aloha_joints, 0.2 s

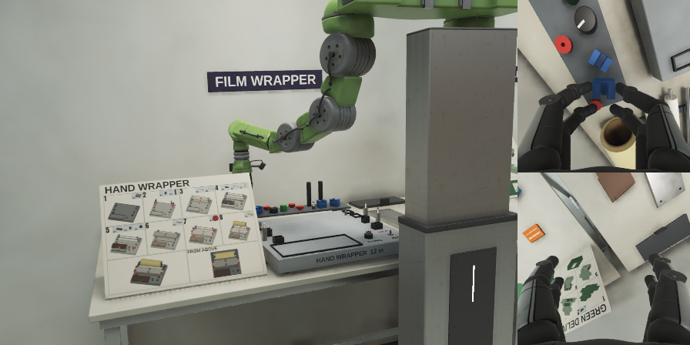R joints 35 18 71 28 108 161 18, 498 -491 314, 0 0 -100, 56 83 0, 126, tips 18 -74 147, 18 74 147, -18 74 147, -18 -74 147. L joints 20 21 34 44 139 121 91, 575 379 114, 0 0 -100, -89 46 0, 30, tips 18 23 147, 18 -23 147, -18 -17 145, -18 17 145. Torso joints 839. Base. Camera -983 779 462, 95 -28 -15, -29 -96 -4
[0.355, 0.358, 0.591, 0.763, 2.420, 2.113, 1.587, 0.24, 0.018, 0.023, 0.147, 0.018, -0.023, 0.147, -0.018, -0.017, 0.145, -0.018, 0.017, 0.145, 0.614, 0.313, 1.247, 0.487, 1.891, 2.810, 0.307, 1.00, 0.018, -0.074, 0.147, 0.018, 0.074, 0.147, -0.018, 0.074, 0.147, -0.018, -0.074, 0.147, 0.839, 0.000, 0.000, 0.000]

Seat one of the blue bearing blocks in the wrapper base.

[0.360, 0.303, 0.642, 0.794, 2.379, 2.163, 1.567, 0.12, 0.018, 0.016, 0.145, 0.018, -0.013, 0.144, -0.018, -0.013, 0.144, -0.018, 0.013, 0.144, 0.614, 0.311, 1.250, 0.487, 1.891, 2.811, 0.306, 1.00, 0.018, -0.074, 0.147, 0.018, 0.074, 0.147, -0.018, 0.074, 0.147, -0.018, -0.074, 0.147, 0.839, 0.000, 0.000, 0.000]
